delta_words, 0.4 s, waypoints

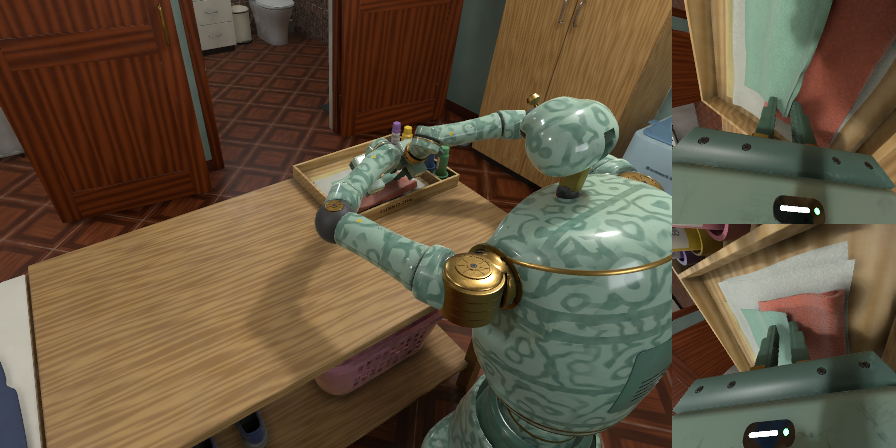R 195 750 1144, -29 84 46, 45 54 -71, 16. L 62 748 1057, -30 83 46, 45 55 -70, 20. Base. Camera 795, 0 64 77, 100 0 0

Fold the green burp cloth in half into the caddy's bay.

R left 1 tipaway 0 open 4 L right 1 up 1 away 1 close 1 B500500500
